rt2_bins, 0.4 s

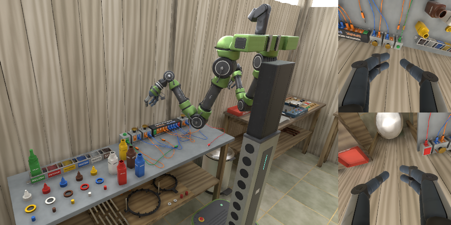R 483 -460 389, 43 -11 -90, 19 98 -3, 23, tips 0 -21 146, 12 19 147, -12 19 147. L 484 460 388, 42 11 -90, -19 98 3, 22, tips 0 20 145, 12 -19 147, -12 -19 146. Base. Camera -673 1250 902, 71 -60 -38, -63 -78 5

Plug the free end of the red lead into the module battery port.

0 128 131 129 128 128 128 209 128 128 128 128 128 128 128 128 128 128 130 127 128 128 128 209 128 128 128 128 128 128 128 128 128 130 113 128
